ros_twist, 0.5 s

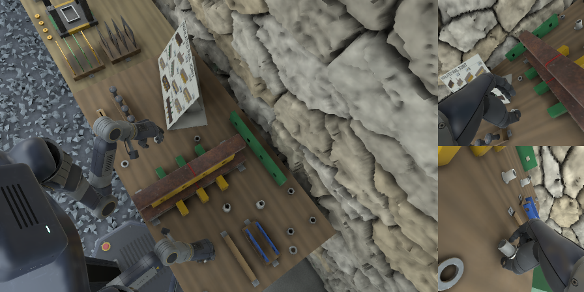R 339 -196 23, -1 -43 -90, 100 -1 -1, 22, tips 15 21 124, 15 73 126, 6 43 73, -10 40 66, -21 39 59. L 382 253 223, 0 -1 -100, -100 0 0, 32, tips 15 -23 124, 23 -70 125, 7 -71 125, -10 -40 66, -21 -39 59. Base. Camera 273 -241 1286, 27 30 -91, 83 -56 7

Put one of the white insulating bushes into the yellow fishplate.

right_twist: {linear: {x: 0.000, y: -0.009, z: 0.000}, angular: {x: 1.01, y: -0.01, z: 0.00}}
right_gripper: {position: 0.022}
right_thumb: {thumb_x: 0.000, thumb_y: 0.000, thumb_z: 0.000}
right_index: {index_x: 0.000, index_y: 0.000, index_z: 0.000}
right_middle: {middle_x: 0.000, middle_y: 0.000, middle_z: 0.000}
right_ring: {ring_x: 0.000, ring_y: 0.000, ring_z: 0.000}
right_little: {little_x: 0.000, little_y: 0.000, little_z: 0.000}
left_twist: {linear: {x: 0.000, y: 0.000, z: 0.000}, angular: {x: 0.00, y: 0.00, z: 0.00}}
left_gripper: {position: 0.033}
left_thumb: {thumb_x: 0.000, thumb_y: 0.000, thumb_z: 0.000}
left_index: {index_x: 0.000, index_y: 0.000, index_z: 0.000}
left_middle: {middle_x: 0.000, middle_y: 0.000, middle_z: 0.000}
left_ring: {ring_x: 0.000, ring_y: 0.000, ring_z: 0.000}
left_little: {little_x: 0.000, little_y: 0.000, little_z: 0.000}
cmd_vel: {linear: {x: 0.000, y: 0.000}, angular: {z: 0.000}}
